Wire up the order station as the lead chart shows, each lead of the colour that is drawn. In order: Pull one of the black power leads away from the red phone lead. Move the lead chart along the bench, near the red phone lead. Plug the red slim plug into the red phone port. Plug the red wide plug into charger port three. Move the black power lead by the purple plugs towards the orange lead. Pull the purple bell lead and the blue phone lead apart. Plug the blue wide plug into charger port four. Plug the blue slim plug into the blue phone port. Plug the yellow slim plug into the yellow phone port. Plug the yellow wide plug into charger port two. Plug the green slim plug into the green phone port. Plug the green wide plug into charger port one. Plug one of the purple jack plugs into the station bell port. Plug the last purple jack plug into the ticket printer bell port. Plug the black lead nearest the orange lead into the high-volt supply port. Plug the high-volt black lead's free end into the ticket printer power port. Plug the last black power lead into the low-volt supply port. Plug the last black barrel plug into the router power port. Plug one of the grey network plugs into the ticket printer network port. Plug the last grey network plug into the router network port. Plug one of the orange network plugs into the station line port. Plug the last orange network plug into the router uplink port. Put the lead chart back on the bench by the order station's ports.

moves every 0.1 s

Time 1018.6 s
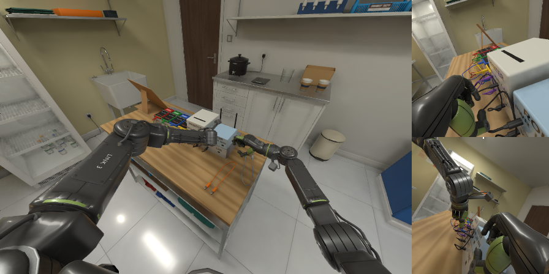C538 R534616373437570533447429547017t517524606i517570608m506543575r490541566l479540559e581603274 L484627401504589546582523448009t517471606i518436608m506457574r490460566l479461560e444561326 E516539

L494517507504503506500
L496516504502501503500
L498515503501501502500
L499515502
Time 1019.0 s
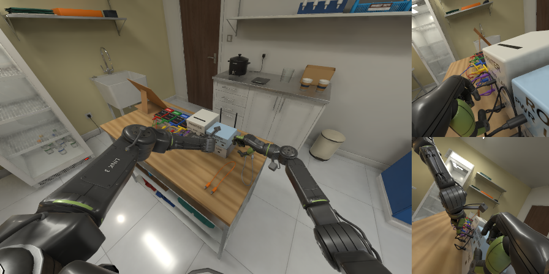C538 R533616373437570533447429547017t517524606i517570608m506543575r490541566l479540559e581603274 L482634404500587549579530446009t517471606i518436608m506457574r490460566l479461560e447566325 E516539

L499514501501500500500
L499511500
L499505499
hold
